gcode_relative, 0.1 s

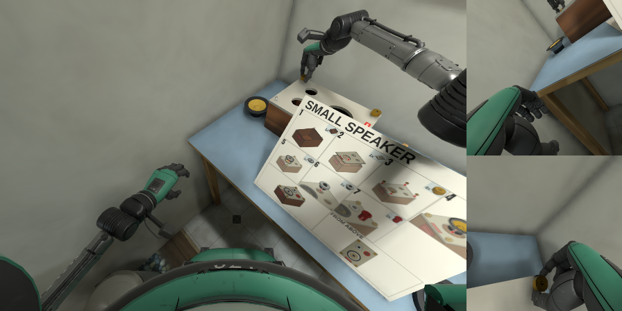R 736 -276 152, 0 -1 -100, 100 8 0, 14, tips 15 25 125, 16 64 126, 6 44 69, -10 41 62, -22 41 56. L 369 166 -6, 39 -15 -91, -84 35 -41, 46, tips 15 -17 124, 21 -77 125, 4 -77 125, -13 -77 121, -27 -79 109. Base. Head 0 50. Camera 122 -10 527, 56 1 -83, 0 -100 -1

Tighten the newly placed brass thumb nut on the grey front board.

T1 G91 G1 X0.0 Y0.0 Z0.0 A0.0 B0.0 C0.0 S16.3
T1 M100 (thumb) -6.3 1.0 0.9
T1 M100 (index) 4.9 -0.8 0.8
T2 G91 G1 X0.0 Y0.0 Z0.0 A0.0 B0.0 C0.0 S45.8
